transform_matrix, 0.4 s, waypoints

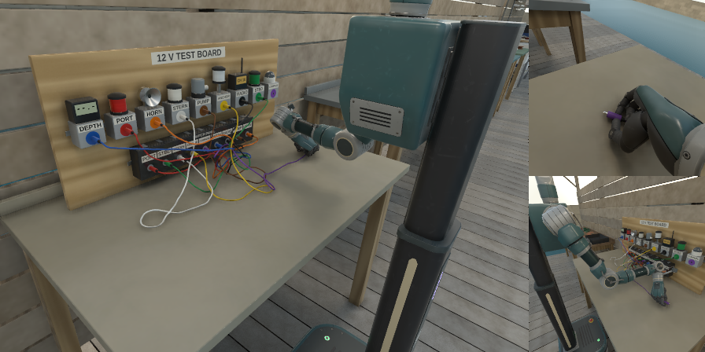R 491 -423 -2, 22 -38 -90, -88 -48 -1, 0, tips 18 35 105, 19 56 107, 6 44 64, -10 42 57, -21 41 52. Base. Camera -195 711 557, 56 -69 -46, -76 -64 5
matrix: 0.424 -0.879 0.216 0.491 -0.792 -0.476 -0.381 -0.423 0.438 -0.009 -0.899 -0.002; gripper: 0.000; thumb: 0.018 0.035 0.105; index: 0.019 0.056 0.107; middle: 0.006 0.044 0.064; ring: -0.010 0.042 0.057; little: -0.021 0.041 0.052
base: 0.000 0.000 0.000

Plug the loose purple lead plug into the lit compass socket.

matrix: 0.429 -0.875 0.227 0.491 -0.789 -0.485 -0.378 -0.424 0.441 -0.017 -0.898 0.072; thumb: 0.020 0.052 0.097; index: 0.022 0.040 0.097; middle: 0.006 0.046 0.061; ring: -0.010 0.043 0.055; little: -0.022 0.043 0.049
